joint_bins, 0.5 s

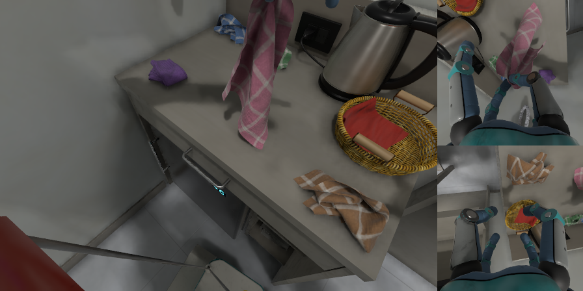R joints 28 39 -43 131 36 -101 35, 367 -182 333, 33 9 -94, 80 50 33, 59, tips 0 -36 123, 37 0 123, 0 36 123, -37 0 123. L joints 46 29 -42 118 35 -113 71, 452 147 412, 42 4 -91, -90 -10 -42, 0, tips 0 7 120, 76 0 122, 0 -6 119, -75 0 121. Torso joints 561. Base. Head 31 54. Camera 138 38 514, 50 30 -81, 52 -85 0

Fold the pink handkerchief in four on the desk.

127 128 128 130 127 126 131 120 128 128 128 128 128 128 128 128 128 128 128 128 136 119 122 117 127 134 120 0 128 128 128 128 128 128 128 128 128 128 128 128 128 127 126 139 128 128
